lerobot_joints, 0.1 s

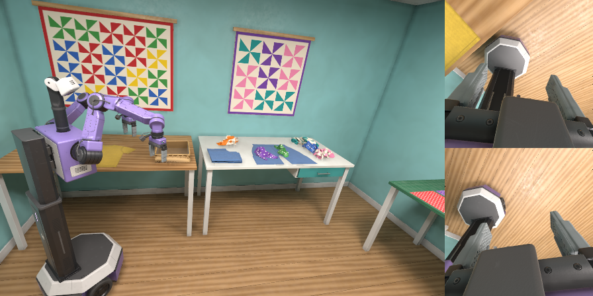R joints 160 -16 -60 111 52 -88 -39, 332 -486 313, 0 0 -100, 0 -100 0, 94. L joints 129 5 80 81 93 112 -143, 420 -70 323, 0 0 -100, 0 -100 0, 94. Torso joints 709. Base. Camera -381 -1404 881, 76 51 -39, 59 -80 9
{"right_j1.pos": 160.5, "right_j2.pos": -15.8, "right_j3.pos": -59.5, "right_j4.pos": 110.8, "right_j5.pos": 51.7, "right_j6.pos": -88.2, "right_j7.pos": -39.2, "right_grip.pos": 100, "left_j1.pos": 129.5, "left_j2.pos": 5.1, "left_j3.pos": 80.3, "left_j4.pos": 80.9, "left_j5.pos": 93.2, "left_j6.pos": 111.5, "left_j7.pos": -143.4, "left_grip.pos": 100, "t1.pos": 708.8, "forward.pos": 0.0, "left.pos": 0.0, "turn_left.pos": 0.0}

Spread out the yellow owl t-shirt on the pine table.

{"right_j1.pos": 160.9, "right_j2.pos": -15.9, "right_j3.pos": -59.9, "right_j4.pos": 111.2, "right_j5.pos": 51.5, "right_j6.pos": -88.2, "right_j7.pos": -39.6, "right_grip.pos": 100, "left_j1.pos": 129.8, "left_j2.pos": 5.2, "left_j3.pos": 80.6, "left_j4.pos": 81.5, "left_j5.pos": 93.3, "left_j6.pos": 111.5, "left_j7.pos": -142.9, "left_grip.pos": 100, "t1.pos": 708.9, "forward.pos": 46.2, "left.pos": 0.0, "turn_left.pos": 0.1}
